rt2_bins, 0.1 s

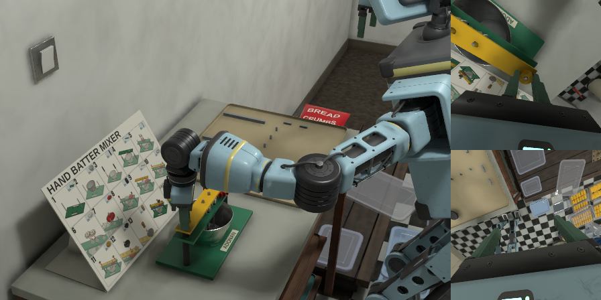R 383 -347 346, 0 0 -100, 0 -100 0, 110. L 468 618 154, -1 -1 -100, -50 87 -1, 26. Base. Camera -191 1535 1067, 43 -73 -53, -86 -52 1

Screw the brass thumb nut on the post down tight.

0 128 128 128 128 128 128 0 128 128 128 128 128 128 161 128 128 128
